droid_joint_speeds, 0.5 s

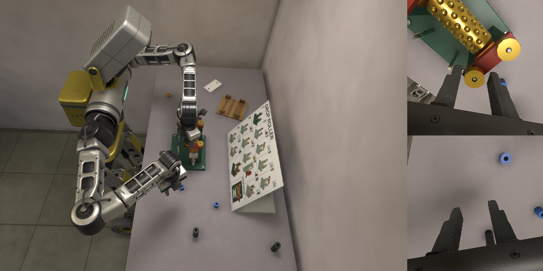R joints 112 83 -110 129 94 -90 98, 319 -320 153, 0 0 -100, 79 62 0, 36. L joints 103 -5 -97 84 -76 84 121, 371 -106 174, 0 0 -100, 56 -83 0, 36. Torso joints 440. Base. Camera 393 -799 1166, 4 59 -80, 100 2 6

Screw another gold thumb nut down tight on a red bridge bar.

[0.00, 0.00, 0.00, 0.00, 0.00, 0.00, 0.00, 0.67, 0.08, -0.02, -0.09, -0.01, 0.09, -0.07, 1.34, 1.00, 0.000, 0.000, 0.000, 0.000]
